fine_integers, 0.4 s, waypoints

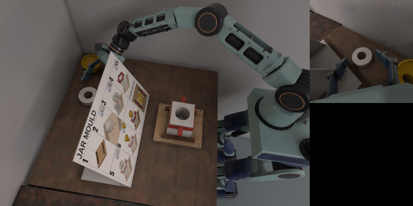R 772 -67 68, 47 62 -62, 79 -61 0, 102. Base. Camera 454 469 893, 3 -51 -86, -99 -14 4
77185,-6658,6841,-22629,-11181,-10940,10207,0,0,0

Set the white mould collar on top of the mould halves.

78915,-4224,3140,-22678,-11142,-10815,10206,-18,22,0
